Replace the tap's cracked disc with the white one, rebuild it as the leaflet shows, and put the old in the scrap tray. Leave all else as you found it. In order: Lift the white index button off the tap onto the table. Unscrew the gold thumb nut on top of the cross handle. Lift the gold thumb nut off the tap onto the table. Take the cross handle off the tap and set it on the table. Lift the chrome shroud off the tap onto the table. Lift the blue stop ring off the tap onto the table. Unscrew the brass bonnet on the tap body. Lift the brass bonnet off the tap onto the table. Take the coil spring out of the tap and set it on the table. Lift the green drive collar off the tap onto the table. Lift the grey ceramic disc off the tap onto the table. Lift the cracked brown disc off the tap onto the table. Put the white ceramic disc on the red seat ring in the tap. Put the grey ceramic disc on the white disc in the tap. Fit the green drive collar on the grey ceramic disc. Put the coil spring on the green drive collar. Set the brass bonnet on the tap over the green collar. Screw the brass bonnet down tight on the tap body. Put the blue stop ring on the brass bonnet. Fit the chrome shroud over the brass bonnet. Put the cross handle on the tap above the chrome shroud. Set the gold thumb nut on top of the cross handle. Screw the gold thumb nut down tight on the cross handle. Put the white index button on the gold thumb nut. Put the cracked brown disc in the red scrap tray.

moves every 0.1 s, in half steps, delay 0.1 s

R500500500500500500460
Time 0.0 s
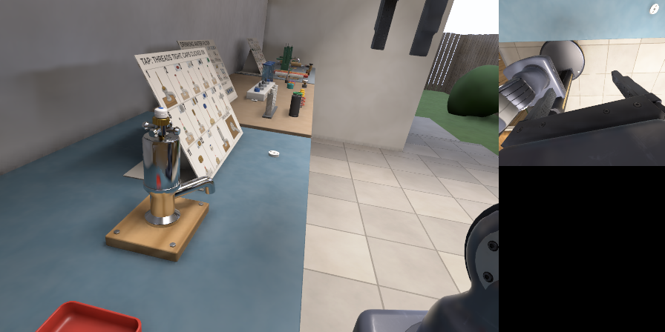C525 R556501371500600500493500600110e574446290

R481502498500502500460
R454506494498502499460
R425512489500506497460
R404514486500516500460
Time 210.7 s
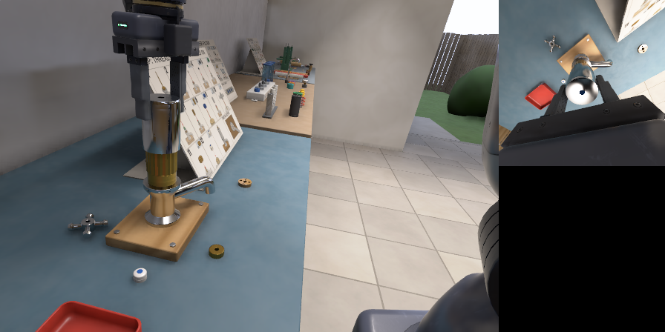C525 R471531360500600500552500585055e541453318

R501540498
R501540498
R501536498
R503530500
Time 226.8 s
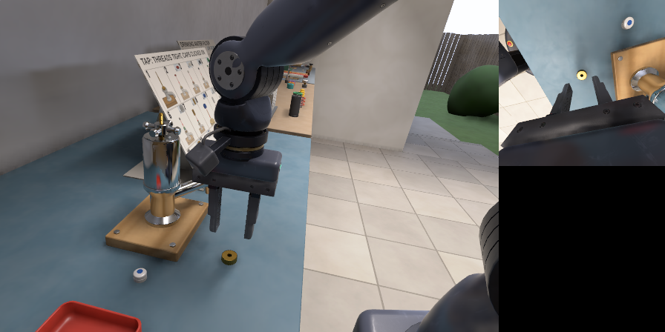C525 R502572343500600500402500518041e547450315

R501526498
R501508498
hold
hold
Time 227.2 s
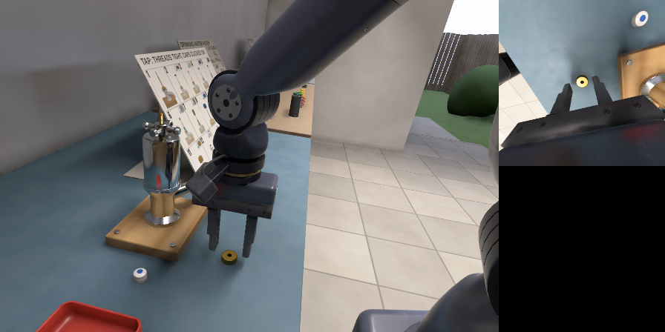C525 R502577343500600500402500518041e544451316

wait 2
R500512503
R499526504
R500526503
R502518501
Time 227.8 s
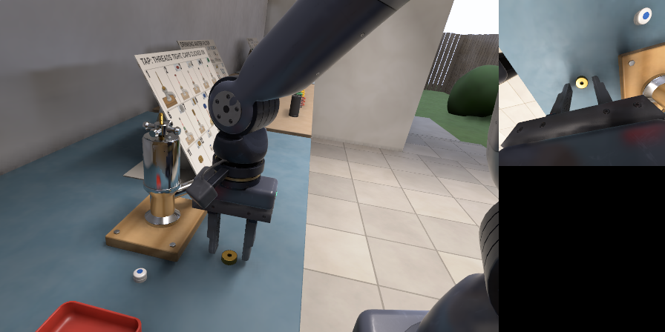C525 R502580343500600500402500518041e542452318

R503510500
hold
hold
R500502500498500499460
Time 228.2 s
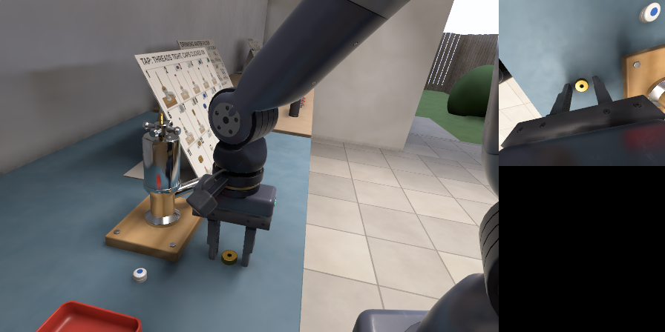C525 R502582344500600500402500518041e541453319

hold
hold
hold
hold
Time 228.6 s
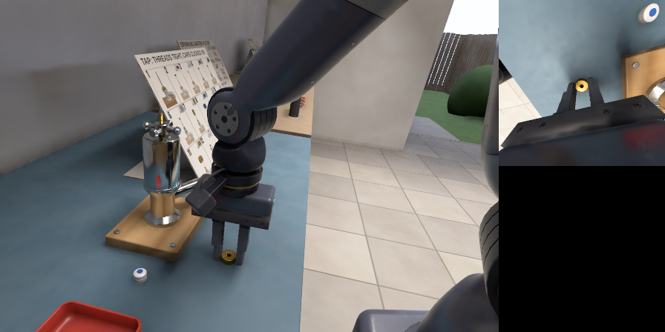C525 R501582344500600500402500518024e540453319

hold
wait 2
R500474500
R500442500500496500500
R499416502502486501500
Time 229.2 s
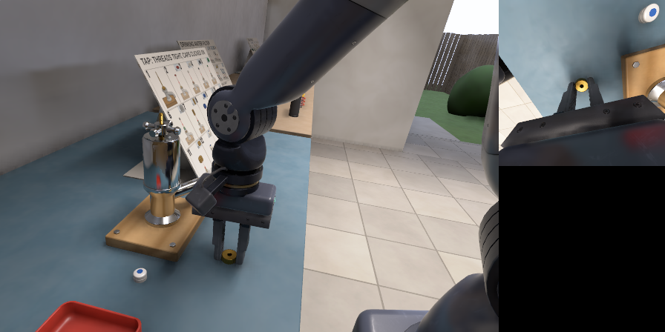C525 R501580344500600500402500518024e542453318

R498404503500478500500
R495404503498470499500
R491410505500464500500
R487414507500464500500
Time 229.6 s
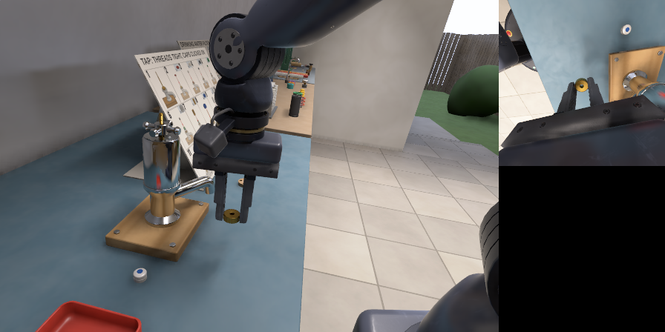C525 R501560344500600500400500503024e555448310

R484416510500464500500
R480416512498462499500
R475420516498464499500
R467424520500464500500
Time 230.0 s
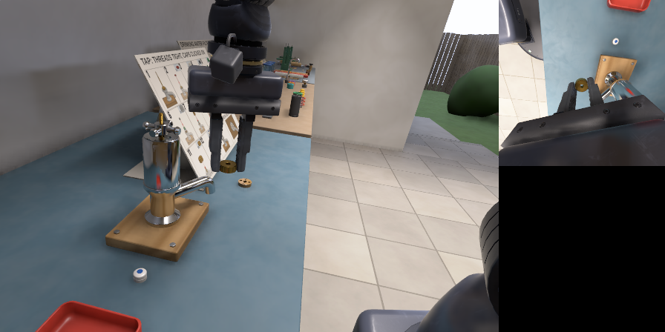C525 R497539346500600500404500471024e561447306

R459432523500464500500
R446442529500464500500
R436456536500464500500
R427478541500466500500
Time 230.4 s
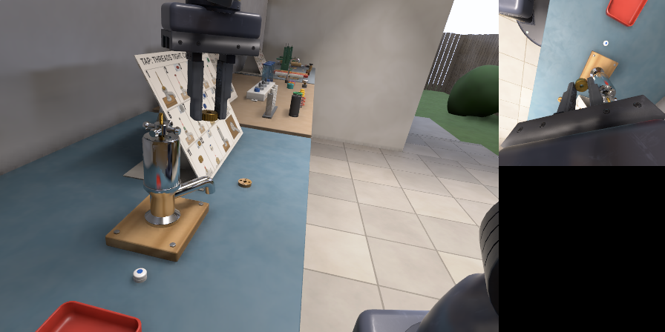C525 R487525352500600500416500446024e554448310

R423498546500470500500
R442522535500480500500
R467536520
R487534507500498503500
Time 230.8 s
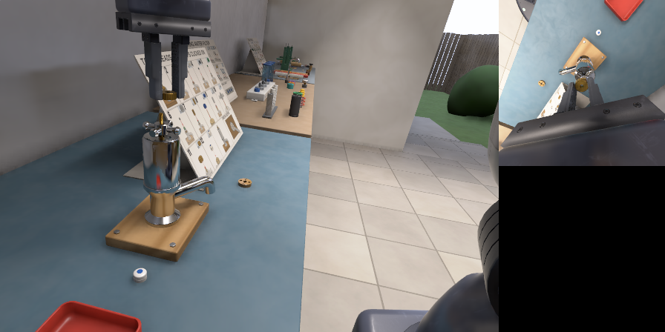C525 R473525359501600500427500432024e543452317

R499526502
R503514500
hold
hold
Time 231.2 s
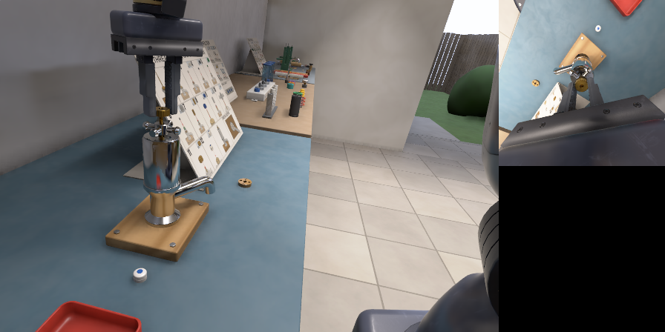C525 R471531360500600500428500431024e541453318

hold
R500510500
R500518500
R500514500
hold
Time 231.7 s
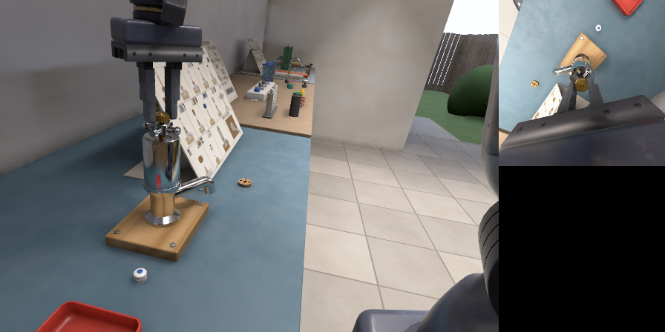C525 R471533360500600500428500431024e540453319

hold
R500504500500546500500
R500504500500592500500
R500504500500608500500
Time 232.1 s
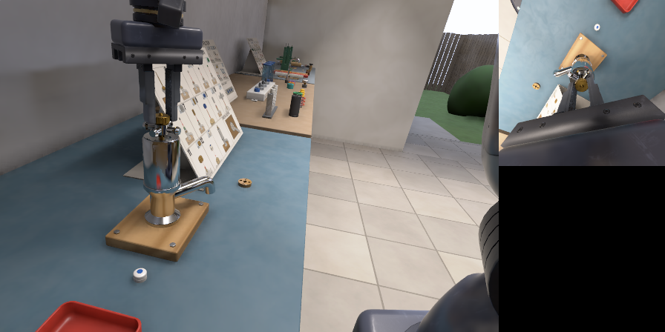C525 R471533360500600500419500442024e540453319

R500504500500610500500
R500504500501608498500
R500504500501610498500
R499504502500612500500
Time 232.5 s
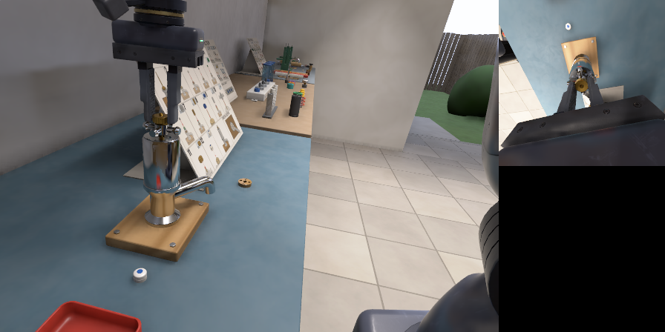C525 R472533360500600500404500528024e540453319

R499504502500612500500
R499504502501612498500
R499504502501612498500
R497504500500610500500
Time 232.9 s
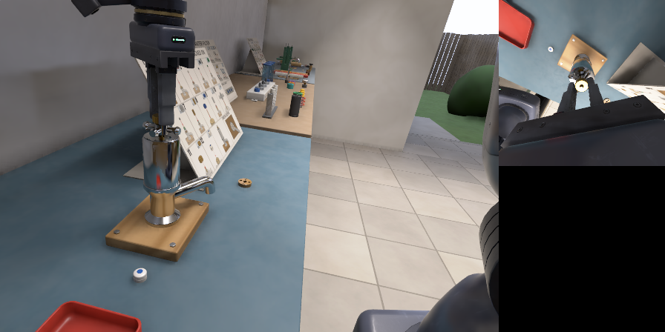C525 R472533360500600500448500585024e540453319

R497504500502612501500
R499504502502612501500
R498504503502610501500
R498504503500612500500
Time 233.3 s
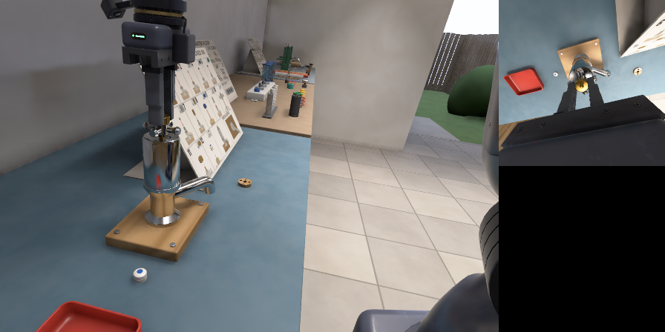C525 R472533360500600500537500593024e540453319

R498504503500610500500
R498504503503610500500
R498504503503612500500
R498504503503610500500
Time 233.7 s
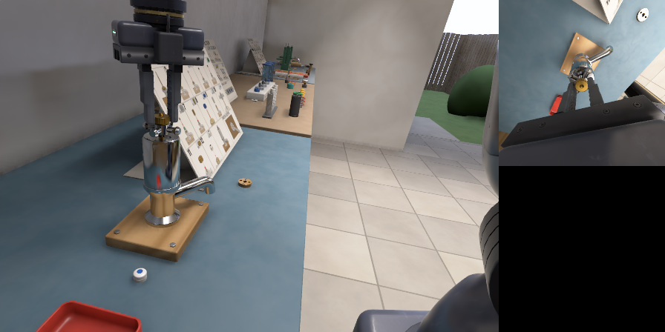C525 R472533360500600500593500536024e540453319

R499502504502610501500
R499502504502612501500
R499502504501610498500
R500502503501612498500
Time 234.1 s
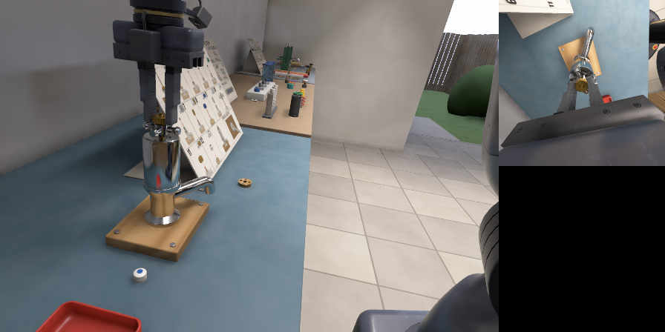C525 R471533360500600499594500465024e540453319

R500500503503612500500
R500500503503612500500
R500498503502612501500
R500498503502612501500
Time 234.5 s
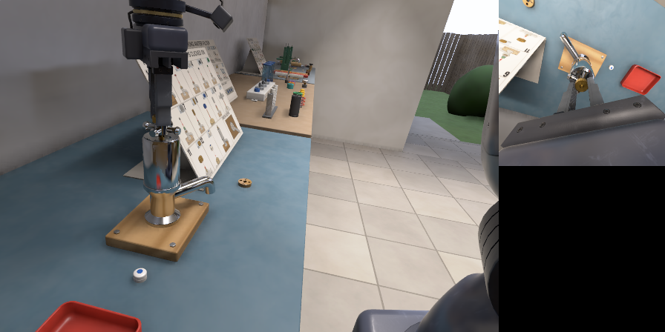C525 R471534360500600500538500407024e540453319

R500496503503602500500
R500496503501564498500
R500496503500522500500
R500496503502504501500
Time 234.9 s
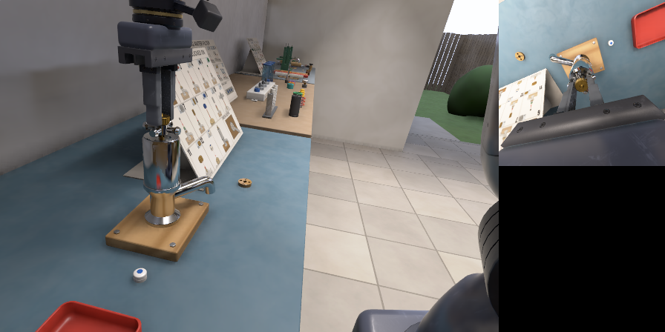C525 R471534360501600499469499405024e540454319

hold
R502496501502500501510
R502496501502500501509
hold
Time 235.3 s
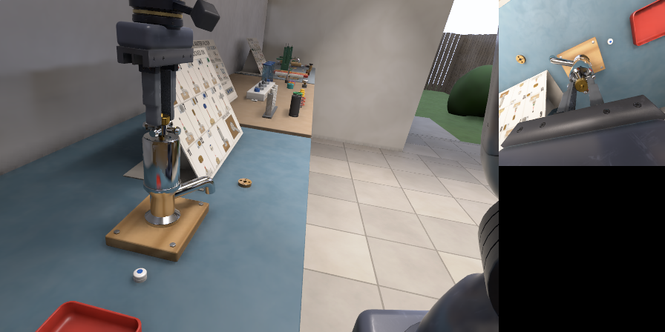C525 R471534360500600499468500405024e540453319

R500498500
hold
hold
R503500500500492500500
R503500500500454500500
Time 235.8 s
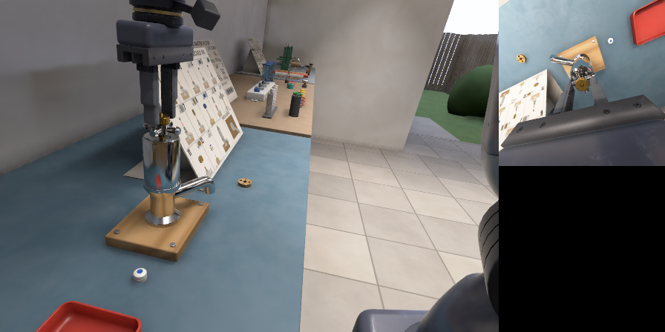C525 R471533360500600500468500405033e540453319

R503500500500412500500
R501500498500392500500
R501498498500388500500
R500498500498390499500
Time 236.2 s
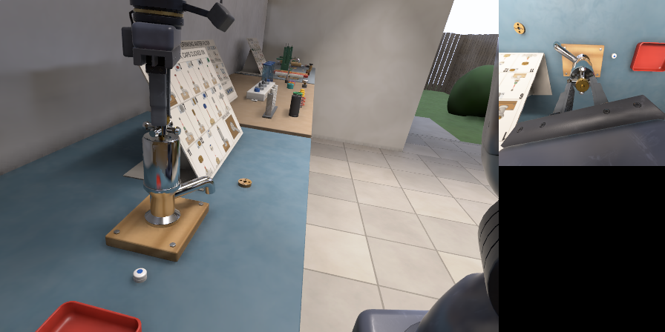C525 R471533360500600500533500406033e541453318

R502500501498390499500
R502500501499390502500
R501500498499390502500
R501500498500390500500
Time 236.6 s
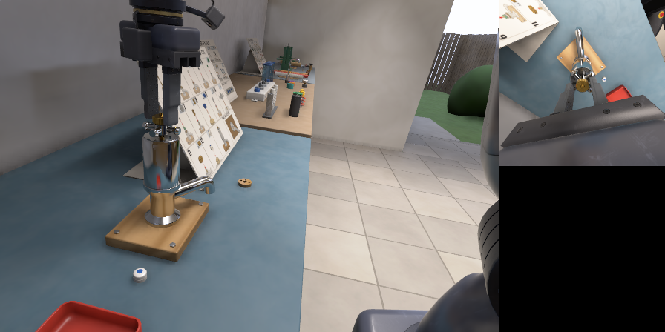C525 R471533360500600500587500451033e540453319

R500500500500388500500
R502498501500388500500
R503500500500390500500
R501500498500390500500
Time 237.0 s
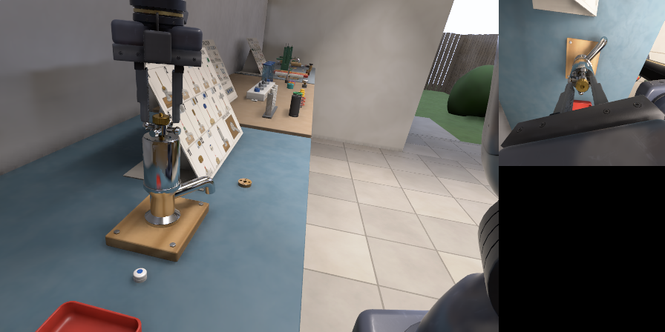C525 R471533360500600500591500542033e541453318

R500500500498390499500
R500500500498388499500
R502500501500392500500
R503498500500392500500
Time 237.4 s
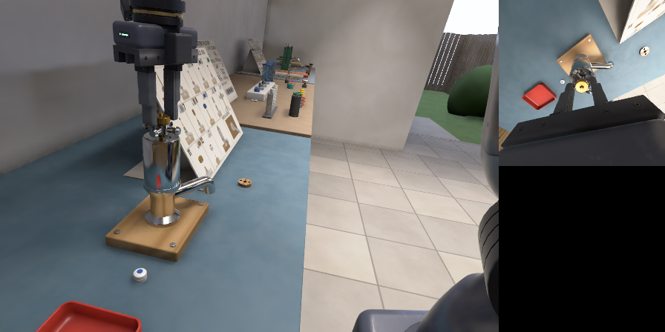C525 R471534360500600500530500595033e540453319

R501498498500390500500
R501500498499388502500
R500500500499392502500
R502500501500390500500
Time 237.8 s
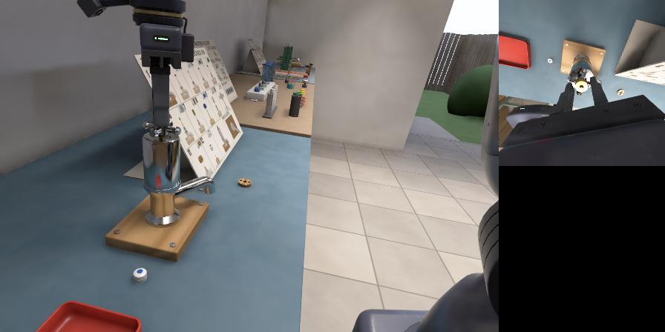C525 R471534360500600500451500587033e540453319

R500500500500388500500
R501500498500388500500
R501498498500390500500
R503498500500392500500
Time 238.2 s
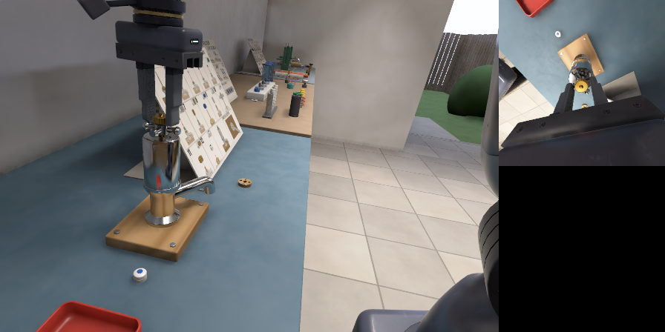C525 R471534360500600500402500522033e540453319

R502500501500390500500
R502500501500390500500
R500500500499398502500
R501498498499436502500
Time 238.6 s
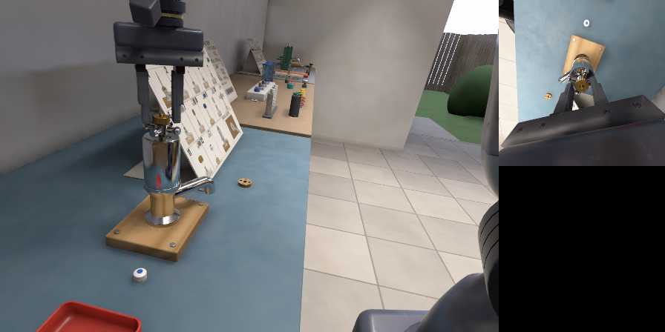C525 R471534360500600500413500451033e540453319

R501498498500478500500
hold
R500500500500500500467
R502500501
